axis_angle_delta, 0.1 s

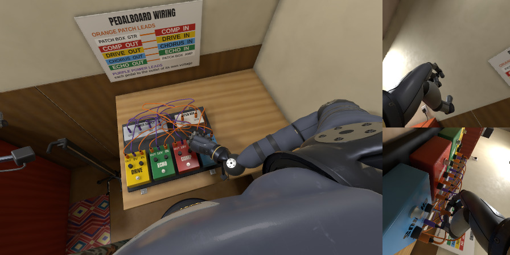R 400 -190 100, 87 -31 -39, 34 94 1, 2, tips 16 34 107, 18 56 109, 6 46 62, -10 43 55, -23 42 51. L 520 286 439, 86 0 -50, -50 0 -86, 33, tips 15 -13 110, 15 -80 110, 7 -43 74, -10 -40 66, -21 -39 60. Base. Head -25 61. Camera 110 -28 738, 45 -21 -87, -42 -91 0

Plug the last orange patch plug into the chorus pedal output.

right position: 0.0 0.0 -0.3; rotation: -0.23 0.97 -0.04 0.2; gripper: 0.0; thumb: 0.3 1.3 -0.6; index: 0.3 -1.3 -0.8; middle: 0.0 -0.1 0.1; ring: -0.1 0.0 0.0; little: 0.0 0.0 0.0
left position: 0.0 0.0 0.0; gripper: 3.4; thumb: 0.0 0.0 0.0; index: -0.1 -0.1 0.0; middle: 0.0 0.0 0.0; ring: 0.0 0.0 -0.1; little: 0.0 0.0 0.0
base: 0.0 0.0 0.0
